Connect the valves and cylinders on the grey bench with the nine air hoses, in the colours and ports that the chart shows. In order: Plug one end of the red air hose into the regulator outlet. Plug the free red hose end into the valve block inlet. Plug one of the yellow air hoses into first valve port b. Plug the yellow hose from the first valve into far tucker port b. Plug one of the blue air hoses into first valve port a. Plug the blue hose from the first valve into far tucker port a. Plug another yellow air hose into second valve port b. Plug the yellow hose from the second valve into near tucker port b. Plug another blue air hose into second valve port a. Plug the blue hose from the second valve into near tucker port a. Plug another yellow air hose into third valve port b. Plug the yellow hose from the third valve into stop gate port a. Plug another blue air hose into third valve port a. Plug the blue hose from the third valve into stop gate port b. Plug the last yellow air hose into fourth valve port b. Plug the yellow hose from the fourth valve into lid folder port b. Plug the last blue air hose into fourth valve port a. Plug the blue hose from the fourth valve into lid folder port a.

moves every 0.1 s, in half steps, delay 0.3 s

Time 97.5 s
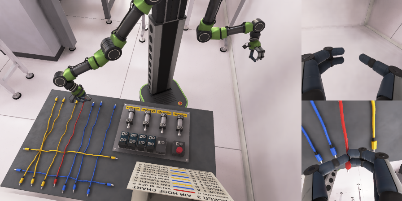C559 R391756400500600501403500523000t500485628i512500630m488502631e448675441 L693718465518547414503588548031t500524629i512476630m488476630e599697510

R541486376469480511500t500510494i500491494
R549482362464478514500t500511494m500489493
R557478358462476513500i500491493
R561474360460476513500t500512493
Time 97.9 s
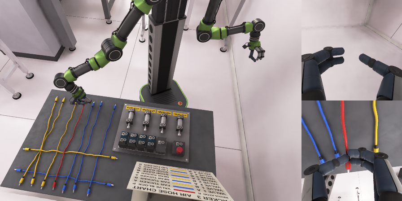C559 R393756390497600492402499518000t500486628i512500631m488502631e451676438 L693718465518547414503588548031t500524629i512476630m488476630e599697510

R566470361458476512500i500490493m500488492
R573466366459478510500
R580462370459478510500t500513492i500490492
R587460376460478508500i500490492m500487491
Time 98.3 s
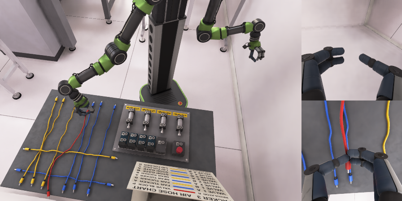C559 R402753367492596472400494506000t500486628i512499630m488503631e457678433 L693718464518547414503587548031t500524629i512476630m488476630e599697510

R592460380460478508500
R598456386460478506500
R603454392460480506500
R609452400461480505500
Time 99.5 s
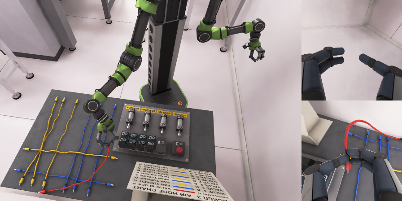C559 R452732313504558419404479481000t500486628i512500631m488502631e479685428 L693718465518547414503587548031t500524629i512476630m488476630e599697510

R656478484469482490500
R657482494472482489500
R658488503472484489500
R657488513474484488500
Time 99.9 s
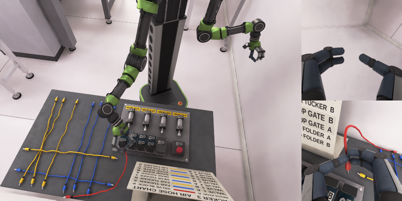C559 R476727306514542410406477475000t500486628i512500631m488502631e487688431 L693718465518547414503587548031t500524629i512476630m488476630e599697510

R657492522476484488500
R656492532479484487500
R655494542479484487500
R651496553479486485500
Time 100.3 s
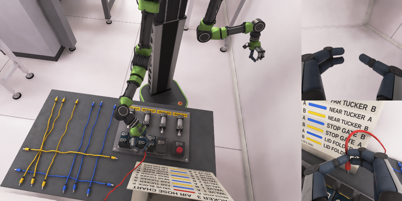C559 R502724306524528407407479470000t500486628i512500631m488502631e495692436 L693718465518547414503588548031t500524629i512476630m488476630e599697510

R645498564481486486500
R637502572484490484500
R627510577486492485500
R599522560489496488500
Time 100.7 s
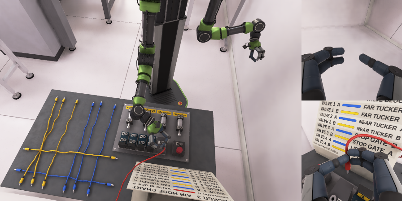C559 R527723313533515407408482465000t500486628i512500631m488502631e501694444 L693718465518547414503588548031t500524629i512476630m488476630e599697510

R565536533
R536544505
R518548489
R509538486
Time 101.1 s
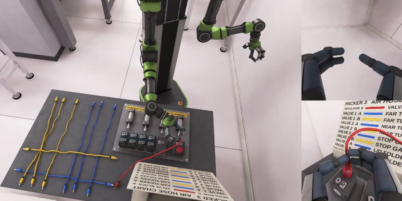C559 R547725323537506407408486463000t500486628i512500631m488502631e504696451 L693718465518547414503588548031t500524629i512476630m488476630e599697510

R502524492
hold
hold
hold
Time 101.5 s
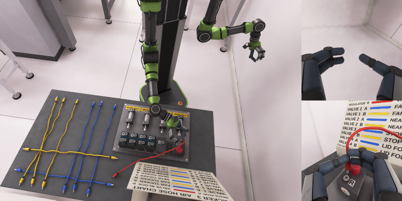C559 R550732322537505407408487463000t500486628i512500631m488502631e505695447 L693718464518547414503588548031t500524629i512476630m488476630e599697510

hold
hold
hold
R498500499
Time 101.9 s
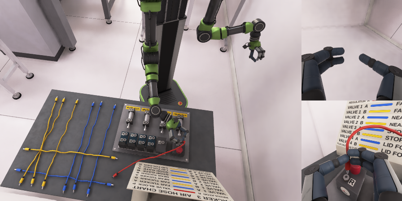C559 R550733322537505407408487462000t500486628i512500630m488502631e505695446 L693718465518547414503588548031t500524629i512476630m488476630e599697510

hold
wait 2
R503508503
R506518506497500501500
R506522506
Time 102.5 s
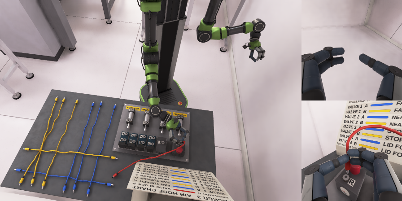C559 R550733322537505407408487462000t500486628i512499630m488502631e505695446 L693718465518547414503588548031t500524629i512476630m488476630e599697510

R505520504
R502514501
R501510498
R501510496
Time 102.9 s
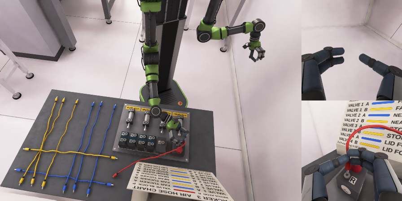C559 R551736322537504407408486462000t500486628i512499630m488502631e505695445 L693718465518547414503588548031t500524629i512476630m488476630e599697510

R501508496
R501508496
R501508498
R499506502
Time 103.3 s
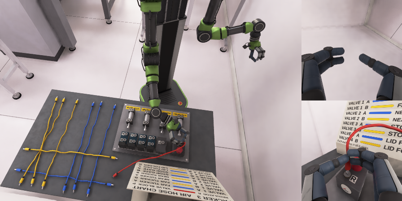C559 R551738322537504407408486462000t500486628i512499630m488502631e505694443 L693718465518547414503588548031t500524629i512476630m488476630e599697510

R498506508
R494504513
R493504515
R493506515
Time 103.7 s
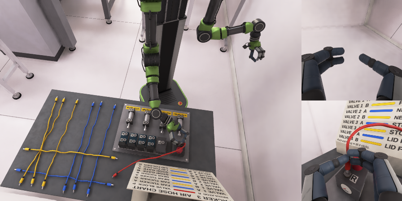C559 R552740321537504407408486462000t500486628i512499630m488502631e506694442 L693718465518547414503588548031t500524629i512476630m488476630e599697510

R495508511t500514491
R496512507i500490493
R496516507
R496518507
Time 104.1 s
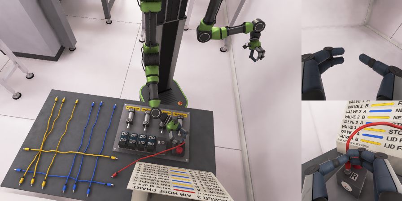C559 R551740323537504407408486463000t500485628i512499629m488502631e505694443 L693718465518547414503588548031t500524629i512476630m488476630e599697510

R496518507
R496522507
R496522507
hold
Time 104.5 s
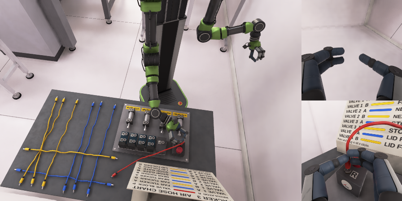C559 R551741323537503407408486463000t500485628i512499629m488502632e505694442 L693718465518547414503588548031t500524629i512476630m488476630e599697510

R497516503
R498512499
R499512497
R499512496
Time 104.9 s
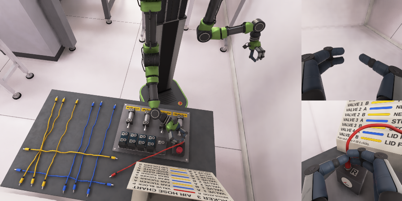C559 R551743323538503407408486462000t500485628i512499629m488502632e505694442 L693718465518547414503588548031t500524629i512476630m488476630e599697510

hold
R498510499
R497508501
R497508503
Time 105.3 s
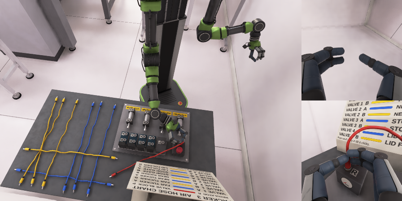C559 R551743323538503407408486462000t500485628i512499629m488502632e506693441 L693718465518547414503588548031t500524629i512476630m488476630e599697510

hold
hold
hold
R497500501
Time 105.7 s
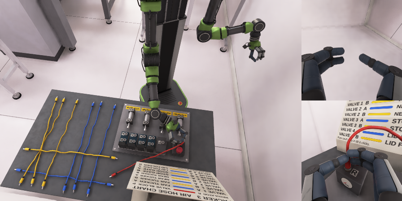C559 R551743323538504407408486462000t500485628i512498629m488502632e505694441 L693718465518547414503588548031t500524629i512476630m488476630e599697510

R498494499500500500500i500491494
R498492499t500509494i500498497m500495494
Rt500499499i500513501m500510499
Rt500492501i500517501m500515499
Rt500490502i500522502m500515499
R499496502t500490503i500517502m500514501
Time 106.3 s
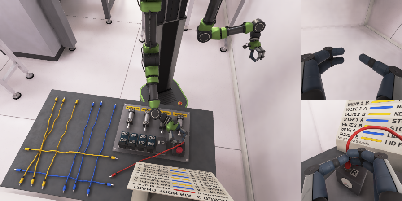C559 R551742323538504407408486462000t500485628i512499628m488503631e505694442 L693718464518547414503588548031t500524629i512476630m488476630e599697510

Rt500495501i500510501
Rt500499501
R499496504t500501500i500501500m500502500
R495480511
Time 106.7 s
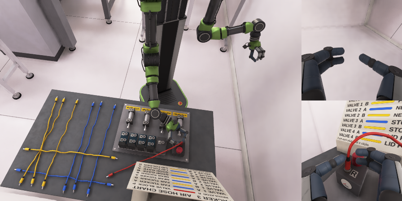C559 R551742323537504407408486462026t500476629i512521630m488519630e505694442 L693718465518547414503588548031t500524629i512476630m488476630e599697510

R492464520t500496500i500504500m500505500
R485454533t500492500i500508500m500509500
R482456545t500496500i500503500m500504500
R475460561t500491504i500509504m500509504
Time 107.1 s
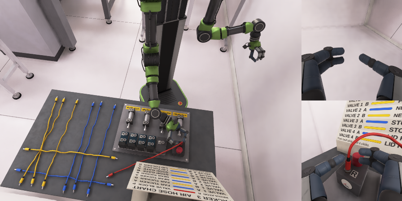C559 R551740323538504407408486462029t500476630i512523630m488522631e505695445 L693718465518547414503588548031t500524629i512476630m488476630e599697510

R470466575t500495503i500504500m500503500
R462470587498494508500t500489510i500512510m500511510
R457476589497484518500i500507506m500507506
R451488583496474534500t500492510i500510512m500510512
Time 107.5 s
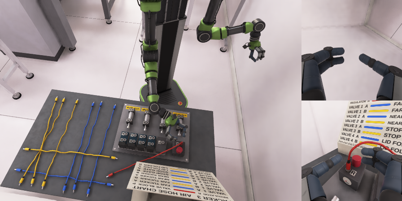C559 R548734331538504407408486462045t500468632i512530632m488530633e503697458 L693718465518547414503588548031t500524629i512476630m488476630e599697510

R448502572498466547500t500501500i500498497m500498497
R444518560499460556500t500503499i500497499m500497499
R440528550502458559500t500510496i500491496m500492496
R436534543504458562500t500505491i500496493m500497493
